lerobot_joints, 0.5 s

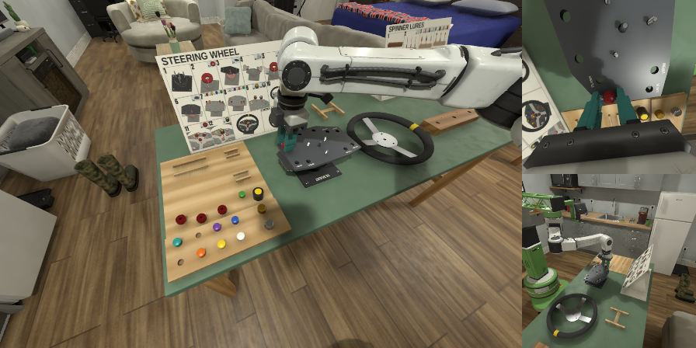R joints 53 91 -91 111 90 -89 -32, 844 -50 100, 0 0 -100, -100 0 0, 29. Torso joints 382. Base. Camera 512 166 441, 58 -24 -78, -39 -92 0
{"j1.pos": 53.3, "j2.pos": 90.7, "j3.pos": -90.9, "j4.pos": 111.2, "j5.pos": 90.3, "j6.pos": -88.8, "j7.pos": -32.1, "grip.pos": 31, "t1.pos": 381.6, "forward.pos": 0.0, "left.pos": 0.0, "turn_left.pos": 0.0}

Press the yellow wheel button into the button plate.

{"j1.pos": 52.1, "j2.pos": 93.5, "j3.pos": -88.1, "j4.pos": 117.8, "j5.pos": 93.9, "j6.pos": -89.9, "j7.pos": -24.2, "grip.pos": 36, "t1.pos": 381.7, "forward.pos": 0.0, "left.pos": 0.0, "turn_left.pos": 0.0}
